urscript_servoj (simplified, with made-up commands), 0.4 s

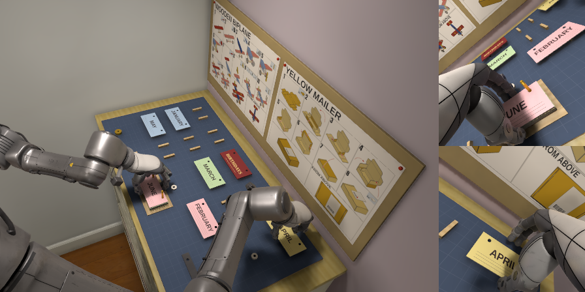R joints 31 36 -42 82 18 -60 54, 722 -303 45, 0 0 -100, 99 -16 0, 66, tips 12 10 134, 26 92 136, 7 93 136, -11 44 71. L joints 8 14 -52 112 -13 -80 48, 475 35 34, 0 0 -100, -99 16 0, 55, tips 13 -14 134, 26 -86 136, 7 -85 136, -11 -44 69. Torso joints 898. Base. Camera 223 -576 868, 45 55 -70, 81 -58 7
right: servoj([0.5496, 0.6291, -0.7309, 1.4250, 0.3214, -1.0474, 0.9354])
right: rq_move(92)
right: set_thumb([0.012, 0.010, 0.134])
right: set_index([0.026, 0.092, 0.136])
right: set_middle([0.007, 0.093, 0.136])
right: set_ring([-0.011, 0.044, 0.071])
left: servoj([0.1318, 0.2422, -0.9077, 1.9568, -0.2244, -1.3930, 0.8378])
left: rq_move(119)
left: set_thumb([0.013, -0.014, 0.134])
left: set_index([0.026, -0.086, 0.136])
left: set_middle([0.007, -0.085, 0.136])
left: set_ring([-0.011, -0.044, 0.069])
set_torso([0.898])
set_base([0.000, 0.000, 0.0000])

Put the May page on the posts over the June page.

right: set_ring([-0.011, 0.044, 0.070])
left: servoj([0.1355, 0.2431, -0.9037, 1.9651, -0.2191, -1.4023, 0.8334])
left: rq_move(103)
left: set_thumb([0.012, -0.010, 0.134])
left: set_index([0.026, -0.090, 0.136])
left: set_middle([0.007, -0.090, 0.136])
left: set_ring([-0.011, -0.043, 0.069])
set_base([0.000, 0.000, 0.0004])
